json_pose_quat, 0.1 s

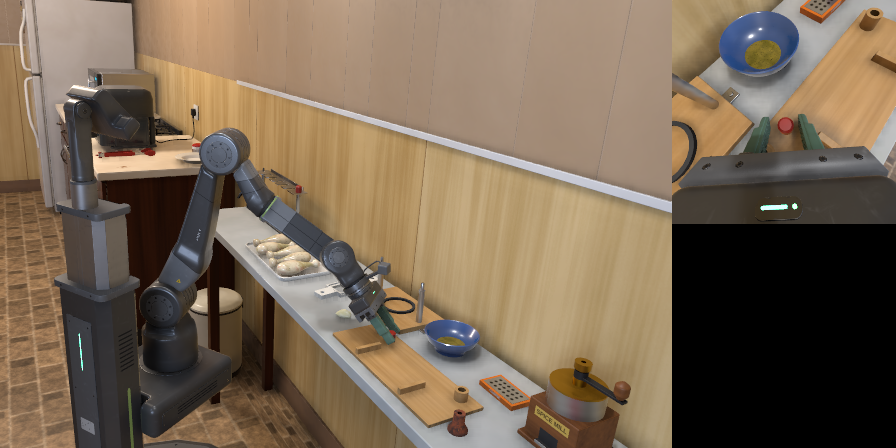R 196 -577 25, 12 -64 -76, -98 -18 0, 40. Base. Camera -955 -1029 691, 84 45 -31, 49 -87 6
{"arm": {"position": [0.196, -0.577, 0.025], "rotation": [0.222, 0.720, -0.600, 0.269], "gripper": 0.040}, "base": [0.000, 0.000, 0.000]}

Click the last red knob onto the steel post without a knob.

{"arm": {"rotation": [0.221, 0.721, -0.600, 0.269], "gripper": 0.000}}
